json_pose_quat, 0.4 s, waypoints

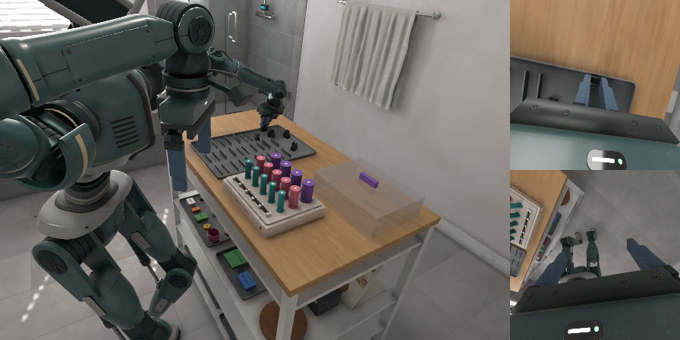R 349 -227 379, 0 0 -100, 0 -100 0, 110. L 346 711 43, -28 33 -90, 77 64 0, 17. Base. Camera 518 -667 662, -12 84 -53, 98 18 5
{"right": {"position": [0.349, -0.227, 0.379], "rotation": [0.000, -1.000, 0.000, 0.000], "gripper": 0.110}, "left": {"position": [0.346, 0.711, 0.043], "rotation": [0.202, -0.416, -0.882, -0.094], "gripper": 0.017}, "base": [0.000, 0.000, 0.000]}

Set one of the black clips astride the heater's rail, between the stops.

{"left": {"position": [0.346, 0.706, 0.082], "rotation": [0.202, -0.419, -0.880, -0.095], "gripper": 0.000}}
